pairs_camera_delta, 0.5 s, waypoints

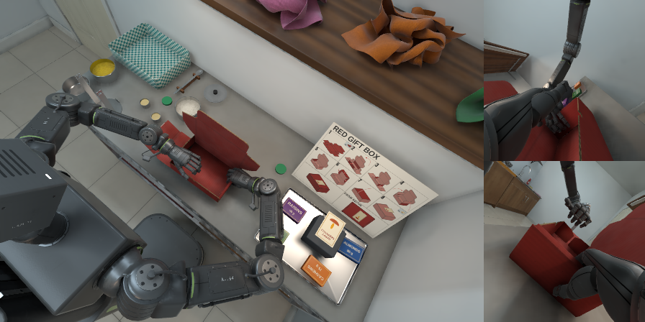R -45 90 984, -39 18 90, -76 -62 -20, 8, tips 13 29 106, 21 50 107, 3 50 107, -10 63 101, -25 64 92. L -198 41 914, 36 61 70, -78 -22 59, 0, tips 53 -81 66, 19 -67 88, 4 -71 94, -11 -67 90, -27 -60 78. Base. Camera 967, 8 -40 -91

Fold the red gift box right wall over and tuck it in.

R: position x=-2 y=+2 z=+3 rotation rx=-0.1 ry=-0.1 rz=-0.1 grip=-8 thumb thumb_x=-1 thumb_y=+12 thumb_z=-4 index index_x=-2 index_y=-8 index_z=-3 middle middle_x=+0 middle_y=-8 middle_z=-4 ring ring_x=+0 ring_y=+0 ring_z=+0 little little_x=+0 little_y=+0 little_z=+0 | L: position x=+42 y=+29 z=-4 rotation rx=-0.1 ry=+0.2 rz=+0.5 thumb thumb_x=+0 thumb_y=+0 thumb_z=+0 index index_x=+0 index_y=+18 index_z=-13 middle middle_x=+0 middle_y=+20 middle_z=-15 ring ring_x=+1 ring_y=+20 ring_z=-15 little little_x=+3 little_y=+17 little_z=-14 | base forward=+0 left=+0 turn_left=+0.0
